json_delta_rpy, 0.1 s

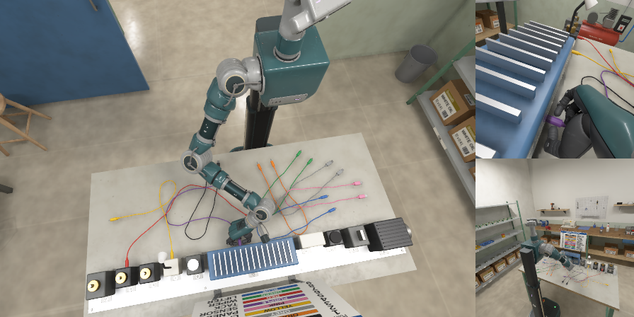R 526 -219 36, 40 0 -92, -1 -100 0, 9, tips 17 30 107, 18 63 108, 7 44 63, -10 43 56, -22 41 51. Base. Camera 598 -248 1142, -38 7 -92, 17 99 1

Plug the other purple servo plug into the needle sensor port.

{"arm": {"position": {"x": -0.7, "y": 0.6, "z": 1.2}, "thumb": {"thumb_x": 1.0, "thumb_y": 0.1, "thumb_z": 0.5}, "middle": {"middle_x": 0.0, "middle_y": 0.6, "middle_z": 0.9}, "ring": {"ring_x": 0.0, "ring_y": 0.7, "ring_z": -1.6}, "little": {"little_x": -1.1, "little_y": 0.7, "little_z": -0.8}}}
